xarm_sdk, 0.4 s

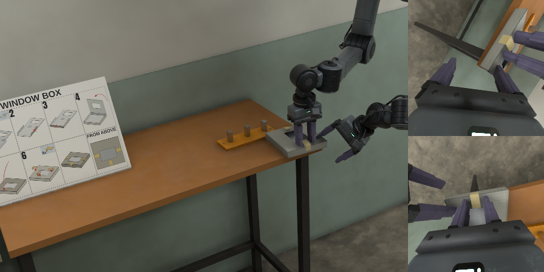R 430 -141 838, 0 0 -100, 99 -13 0, 33. L 352 -112 798, 35 -67 -66, 31 -58 75, 87. Base. Camera 1454 1162 1709, -41 -79 -45, -86 50 -9
right.set_servo_cartesian([429.9, -140.6, 837.5, -180.0, 0.0, 82.3])
right.set_gripper_position(303)
left.set_servo_cartesian([352.4, -112.0, 797.5, 131.0, 0.2, 27.8])
left.set_gripper_position(785)
base.move(0.0, 0.0, 0.0)

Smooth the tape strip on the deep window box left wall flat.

right.set_servo_cartesian([429.6, -139.8, 854.2, -180.1, 0.4, 85.3])
right.set_gripper_position(445)
left.set_servo_cartesian([350.6, -110.6, 793.1, 132.1, 0.2, 27.7])
left.set_gripper_position(775)
base.move(-0.1, 0.0, 0.0)
